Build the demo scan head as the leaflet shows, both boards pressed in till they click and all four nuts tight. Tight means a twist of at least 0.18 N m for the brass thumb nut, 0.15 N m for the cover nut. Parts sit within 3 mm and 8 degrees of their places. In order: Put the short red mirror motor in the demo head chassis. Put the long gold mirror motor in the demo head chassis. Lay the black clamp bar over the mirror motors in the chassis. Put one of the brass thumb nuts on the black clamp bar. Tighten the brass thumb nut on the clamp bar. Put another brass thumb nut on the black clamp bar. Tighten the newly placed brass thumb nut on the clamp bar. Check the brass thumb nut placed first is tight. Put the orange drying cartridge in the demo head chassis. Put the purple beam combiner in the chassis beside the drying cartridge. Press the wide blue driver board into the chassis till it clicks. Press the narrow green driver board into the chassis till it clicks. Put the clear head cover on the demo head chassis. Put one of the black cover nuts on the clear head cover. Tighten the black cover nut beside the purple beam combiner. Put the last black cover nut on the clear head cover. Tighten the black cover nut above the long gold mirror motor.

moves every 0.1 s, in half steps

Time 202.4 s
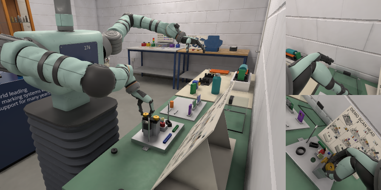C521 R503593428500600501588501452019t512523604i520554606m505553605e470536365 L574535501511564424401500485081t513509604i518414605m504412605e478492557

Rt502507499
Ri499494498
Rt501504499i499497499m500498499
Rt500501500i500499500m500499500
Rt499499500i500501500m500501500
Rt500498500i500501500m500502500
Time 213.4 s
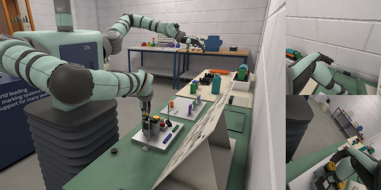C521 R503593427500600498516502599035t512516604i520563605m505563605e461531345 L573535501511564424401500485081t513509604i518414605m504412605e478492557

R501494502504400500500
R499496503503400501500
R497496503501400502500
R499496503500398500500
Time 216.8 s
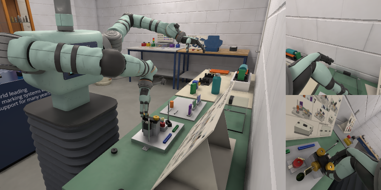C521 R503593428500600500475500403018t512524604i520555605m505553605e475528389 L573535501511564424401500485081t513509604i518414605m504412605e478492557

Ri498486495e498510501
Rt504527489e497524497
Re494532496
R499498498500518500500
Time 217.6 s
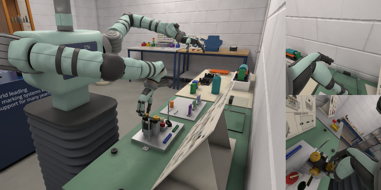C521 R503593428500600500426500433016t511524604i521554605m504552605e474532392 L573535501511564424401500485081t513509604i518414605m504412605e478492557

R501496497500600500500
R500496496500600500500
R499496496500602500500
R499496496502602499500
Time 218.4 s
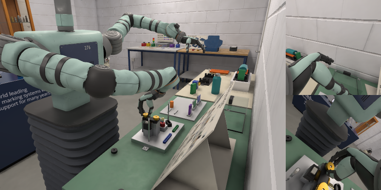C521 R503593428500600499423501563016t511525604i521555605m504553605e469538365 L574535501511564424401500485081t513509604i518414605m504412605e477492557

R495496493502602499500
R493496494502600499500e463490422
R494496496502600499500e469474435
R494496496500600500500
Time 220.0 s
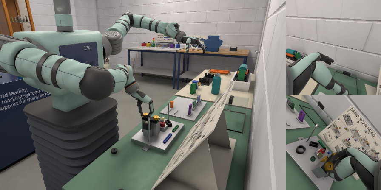C521 R502593427500600501588501453013t509526603i520555605m504549604e470537365 L573534501511564424401500485081t513509604i518414605m504412605e478492557

hold
hold
R500496506t509518494i498489496m500495497
Rt502504499i500497499m499499499
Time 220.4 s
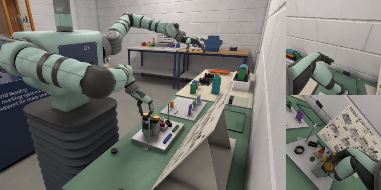C521 R502593427500600500588500452014t509526604i520555605m505549604e470536365 L573534501511564424401500485081t513509604i518414605m504412605e478492557

Rt500499500i500501500m499501500
Rt500499500i500502500m500501500
Rt501499500i500502500m500502500
Rt502499500i500503500m500502500
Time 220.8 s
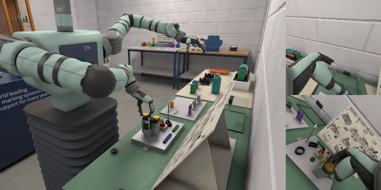C521 R503593427500600500587500452020t507522604i520557605m504553605e470536366 L573535501511564424401500485081t513509604i518414605m504412605e478492557

Rt503494500i500507500m500509500
R497496503500500500500t505492500i500507500m501512500
Ri500504500m501511500
Rt503497500m501504500
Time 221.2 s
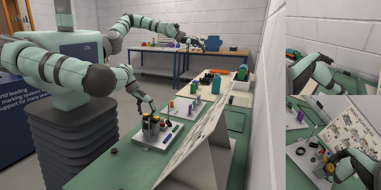C521 R503593428500600500587500452036t512515604i520564605m505564605e470536366 L574535502511564424401500485081t513509604i518414605m504412605e478492557

R495498498500488500500
R495498498500448500500
R496498500500412500500
R495498498502400499500e461508423
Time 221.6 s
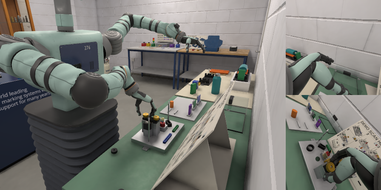C521 R502593428499600500600501495036t513515604i520564605m505564605e466540358 L573535501511564424401500485081t513509604i518414605m504412605e478492557

R494496496502398499500
R497496499502396499500
R500498500503396501500
R500498500503398501500
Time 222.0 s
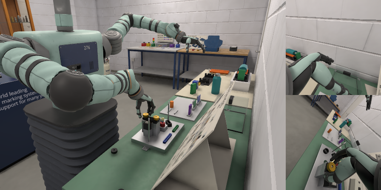C521 R502593428499600499580502559036t513515604i520564605m505564605e460535345 L573534501511564424401500485081t513509604i518414605m504412605e478492557

R503494501504410499500
R503492501504448499500
hold
hold
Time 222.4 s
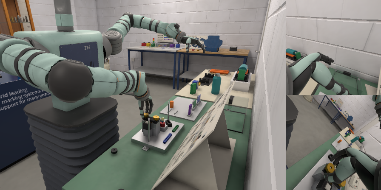C521 R503593428499600500549501587036t513515604i520564605m505564605e460529344 L574535501511564424401500485081t513509604i518414605m504412605e478492557

hold
hold
hold
hold
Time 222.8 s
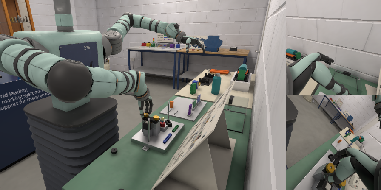C521 R502593428499600500549500587036t513515604i520564605m505564605e460529344 L573535501511564424401500485081t513509604i518414605m504412605e478492557

hold
hold
hold
Rt500504500i500496500m500496500
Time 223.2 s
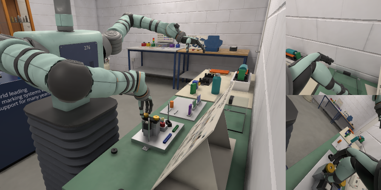C521 R502593428499600500549500587036t513515604i520563605m505563605e460529344 L573535501511564424401500485081t513509604i518414605m504412605e478492557

hold
Rt500504500i500496500m500496500
Rt500503500i500496500m500496500
Rt500503500i500496500m500496500
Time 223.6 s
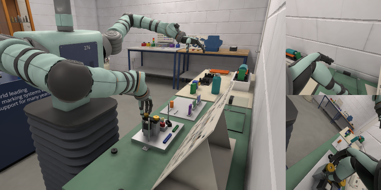C521 R503593428499600500549500587026t513520604i520558605m505558605e460529344 L573535501511564424401500485081t513509604i518414605m504412605e478492557

Ri500496500m500496500
Rt500503500i500496500m500496500
Rt500503500i500496500m500501500
Rt500500501i500496500m500501500
Rt500502500i500499500m500498500
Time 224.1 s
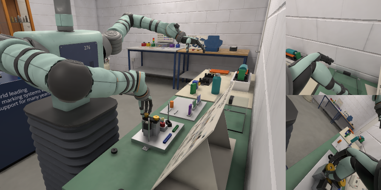C521 R503593428499600500549500587022t513521605i520554605m505557605e460529344 L573535501511564424401500485081t513509604i518414605m504412605e478492557

Rt501514496i499494498m500492498
Rt502519494i498492497m499490497
R495500498500514500500e496516500
R495500498498554501500t501518494i498491497m500491496e490542497
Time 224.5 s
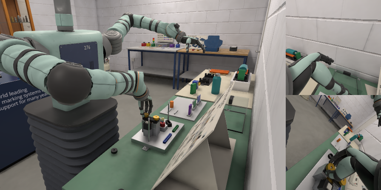C521 R502593428499600500557501582018t512524604i520554605m505555605e460530344 L574535501511564424401500485081t513509604i518414605m504412605e478492557

R497500497497590499500t502519493m500490496
R497498497499604496500t504521492i498488496m500488495
R497498497500604496500t506523491i498487495m499485494
R499498496499604498500t507523491i498486495m499485493
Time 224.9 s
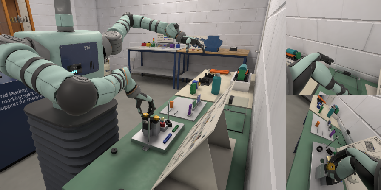C521 R502593428499600500598501519017t510526603i521554605m505556605e461540348 L573535502511564424401500485081t513509604i518414605m504412605e477492557

R499498496500604500500
R499498498497604499500
R499498498497588499500
R499498498497546497500
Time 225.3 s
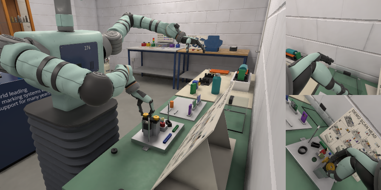C521 R503593428499600501590501457017t510525604i522553605m505555605e468541364 L573535502511564424401500485081t513509604i518414605m504412605e478492557

R499496496497514499500t508524490m500486494
hold
hold
R497498497m499488495
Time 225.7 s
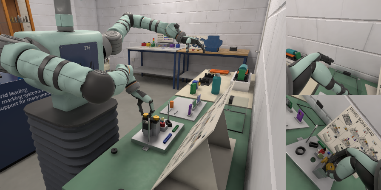C521 R503593428500600500587500451017t512524604i522553605m505554604e469540366 L573535501511564424401500485081t513509604i518414605m504412605e478492557

Rt503512496i498494498m500494498
Rt499500500i499500500m500501500
Rt499499500i500501500
Rt499499500i500501500m500502500
Rt500499500i500502500m500502500
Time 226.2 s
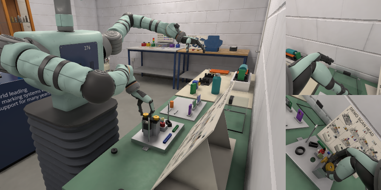C521 R503593428500600499587500451021t511522604i522555605m505556605e469540366 L573535501511564424401500485081t513509604i518414605m504412605e478492557

Rt500497500i500503500m500503500
Rt501493500i500508500m500506500
Ri499508500
Rt501496500i499505500
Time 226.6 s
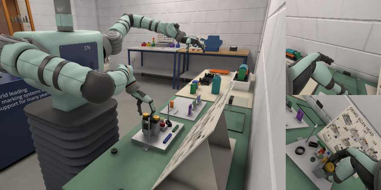C521 R503593428500600500587500451034t512516604i521563605m505562605e469540366 L573535501511564424401500485081t513509604i518414605m504412605e478492557

Rm500502500
R496498500500472500500i499500500
R496498500500430500500
R495498498502406499500e462512427
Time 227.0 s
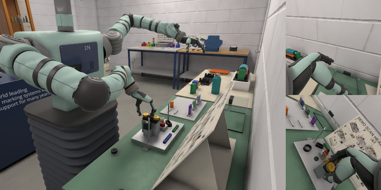C521 R502593428499600499599501484036t512515604i520563605m505563605e466543360 L573535501511564424401500485081t513509604i518414605m504412605e478492557

R494496496502398499500
R497496497502396499500
R500496500502396499500
R500496500503396501500
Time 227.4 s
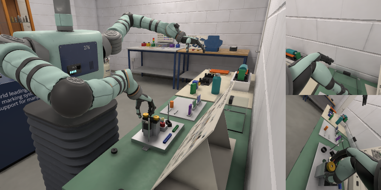C521 R502594427499600498581501558036t512515604i520563605m505563605e459539346 L573534501511564424401500485081t513509604i518414605m504412605e478492557

R502496499503398501500
R504494500504426499500
R503492501504468499500
R497494499502492499500
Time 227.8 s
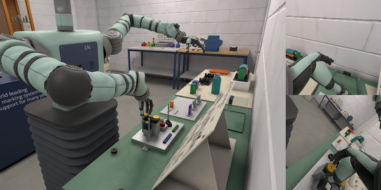C521 R503593428500600500549500587036t512515604i520563605m505563605e459532344 L574535501511564424401500485081t513509604i518414605m504412605e478492557

hold
R497498499
hold
hold
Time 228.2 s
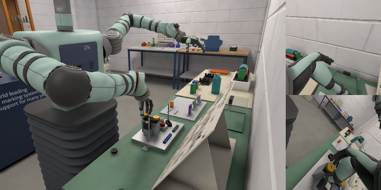C521 R503593428500600500549500587036t512515604i520563605m505563605e459532343 L573535501511564424401500485081t513509604i518414605m504412605e478492557

hold
hold
hold
hold
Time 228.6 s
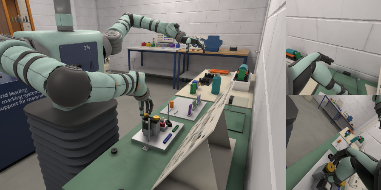C521 R503593428500600500549500587036t512515604i520563605m505563605e459532343 L573535501511564424401500485081t513509604i518414605m504412605e478492557

hold
Rt501504500i500496500m500496500
Rt501505500i500495500
Rm500496500
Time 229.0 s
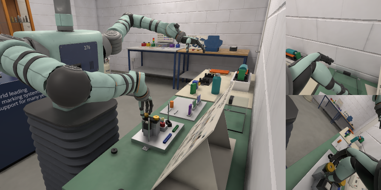C521 R503593428500600500549500587029t513518604i520559605m505560605e459532343 L573535501511564424401500485081t513509604i518414605m504412605e478492557

Rt500503500i500496500m500496500
Rt500503500i500496500m500496500
Ri500496500m500496500
Rt500503500i500496500m500496500
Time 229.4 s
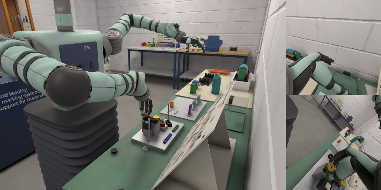C521 R503593428500600500549500587022t513521604i520555605m505555605e459532343 L573535501511564424401500485081t513509604i518414605m504412605e478492557

Rt500503500i500501500m500498500
Rt500501500i500499500m500499500
Rt501512497i499493498m500494498
Rt502522492i498488496m500489495
Rt501519494i498490497m500491496
R496498500500514500500t501519494i498489497m500490496
R495498498499552503500t501520493
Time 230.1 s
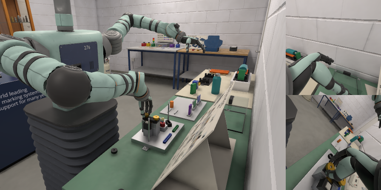C521 R503593428500600500552500585018t513524604i520554605m505554605e459532343 L573535501511564424401500485081t513509604i518414605m504412605e478492557

R495498498499586503500t502522492i498488496m499489495
R495496498499600498500t504524491i498486495m499486494
R495496498501604497500t507525490i498485495m499484493
R497498497501606497500
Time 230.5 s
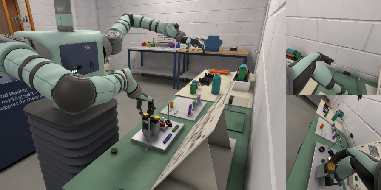C521 R502593428499600500592501540017t509525603i521554605m506555605e461539348 L573535502511564424401500485081t513509604i518414605m504412605e478492557

R497496499499604498500t509525490
R497496499497604499500i496486495
R497496499497590499500
R497496499497552499500t511525489
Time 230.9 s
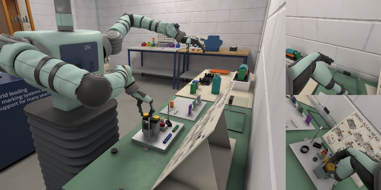C521 R503593428500600501591500458016t508525603i522552605m507555605e468541363 L574535501511564424401500485081t513509604i518414605m504412605e478492557

hold
Rt513526489
hold
Rt511525490
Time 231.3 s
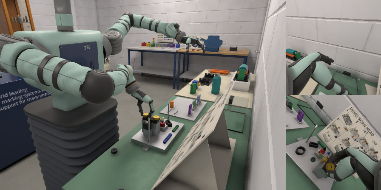C521 R503593428500600500588500452017t510524604i522553605m506554605e469540365 L573535501511564424401500485081t513509604i518414605m504412605e478492557

Rt505513496i498494498m499493497
Rt498500500i500499500m500501500
Rt498499500i500501500
Rt499499500i500501500m500502500
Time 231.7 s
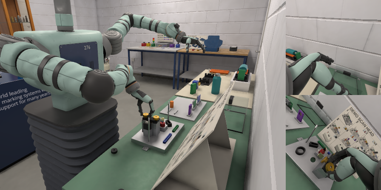C521 R503593428500600500588500452021t509522604i522555606m506556605e469540366 L573535501511564424401500485081t513509604i518414605m504412605e478492557

Rt500499500i500502500m500502500
Rt500497500i500503500m500503500
Rt502492500i500509500m500507500
Rt503494500i498508500
Ri498505500m499504500
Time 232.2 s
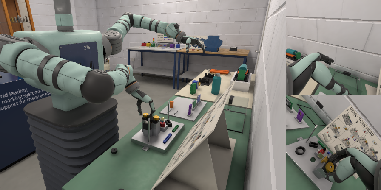C521 R503593428500600500588500452033t511516604i522562606m506562605e469540366 L573535501511564424401500485081t513509604i518414605m504412605e478492557

hold
Rt501500500
hold
R496498500500474500500
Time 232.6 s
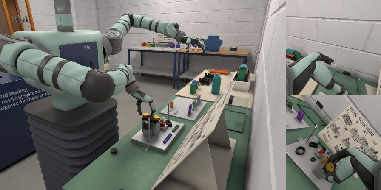C521 R503593428500600500588500452035t512515604i520563606m505563605e469540366 L573535501511564424401500485081t513509604i518414605m504412605e478492557

R496498500500432500500e473518446
R495498498500406500500
R494498496502398499500
R496496495502396499500
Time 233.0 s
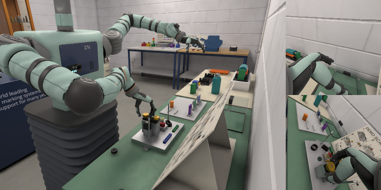C521 R502593428499600499599501512035t512515604i520563606m505563605e462542352 L573535501511564424401500485081t513509604i518414605m504412605e478492557

R499496498502394499500
R501496502503396501500
R501496502503400501500
R504494499504426499500
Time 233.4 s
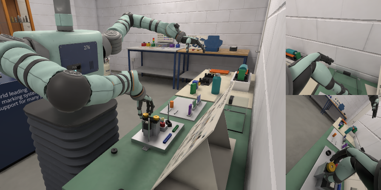C521 R502594428499600498561502579035t512515604i520563606m505563605e459534344 L573535501511564424401500485081t513509604i518414605m504412605e478492557

R504492499504466499500
hold
hold
R496498500
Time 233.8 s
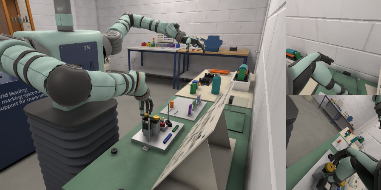C521 R503593427500600500549500587035t512515604i520563606m505563605e459532343 L573535501511564424401500485081t513509604i518414605m504412605e478492557

hold
hold
hold
hold
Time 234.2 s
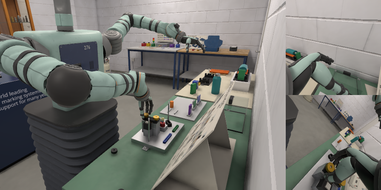C521 R503593428500600500549500587035t512515604i520563606m505563605e459532343 L573535501511564424401500485081t513509604i518414605m504412605e478492557

hold
hold
hold
Rt500504500i500495500m500496500
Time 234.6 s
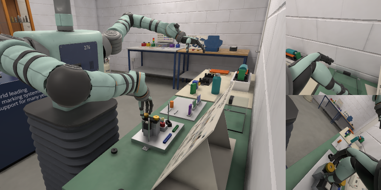C521 R503593428500600500549500587035t512515604i520563606m505563605e459532343 L573535501511564424401500485081t513509604i518414605m504412605e478492557

Ri500494500m500495500
Rt500504500i500494500m500495500
Rt500504501i500494500m500495500
Rt500503500i500494500m500495500
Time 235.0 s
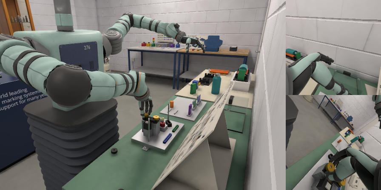C521 R503593428500600500549500587025t512520604i520557606m505557605e459532343 L573535501511564424401500485081t513509604i518414605m504412605e478492557

Rt500504500m500495500
Rt500505500i499499499m500497500
Rt500504499i499495499m500498499
Rt502515496i498490497m500493497
Rt502521493i498486496m500490495
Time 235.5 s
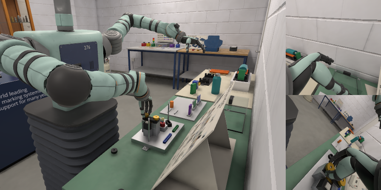C521 R503593428500600500549500587019t512523604i520555606m505555605e459532343 L573535501511564424401500485081t513509604i518414605m504412605e478492557

R496498500500516500500
R495498498498552501500i498486496m499489496
R494498496498584501500t504524491i497485495m499488495
R493498498499600498500t507526490i497484494m499485494
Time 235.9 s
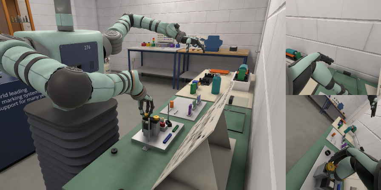C521 R503593428499600499576502565017t509525604i521554606m505555605e459534344 L574535501511564424401500485081t513509604i518414605m504412605e478492557

R493496498501604497500t508526489i496482493m500484493
R497496497501604497500t509526489m499483492
R499496498499606498500t511525490
R499496496497606499500m498481491e543498586
